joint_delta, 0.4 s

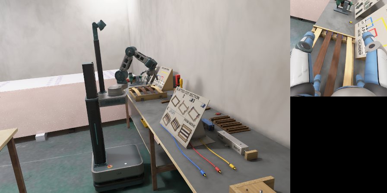R joints -57 87 21 112 -77 46 59, 464 247 221, 0 78 -63, 88 -30 -37, 160, tips 0 -94 158, 94 0 157, 0 93 157, -94 0 157. Torso joints 572. Base. Camera -42 -2009 597, 19 95 -25, 98 -21 -7

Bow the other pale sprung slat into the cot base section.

done
